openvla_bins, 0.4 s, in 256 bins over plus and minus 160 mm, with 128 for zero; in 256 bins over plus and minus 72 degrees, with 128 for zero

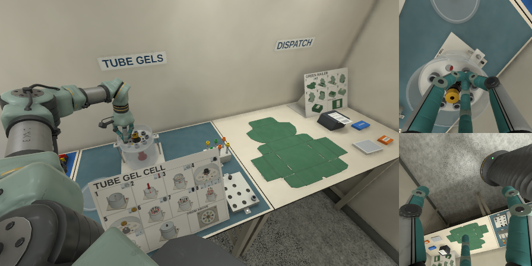R 541 217 59, 0 76 65, -84 -35 41, 142, tips 0 -82 147, 71 41 147, -71 41 147. L -348 22 777, -16 79 60, -99 -16 -6, 0, tips 0 8 148, 7 -4 148, -6 -3 147. Base. Head 33 40. Camera 1549, 0 -76 -65

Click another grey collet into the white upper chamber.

130 130 127 128 128 128 255 128 128 128 128 128 128 128 128 128 129 134 131 128 128 128 0 128 127 126 125 130 126 132 129 126 128 128 128 128 128
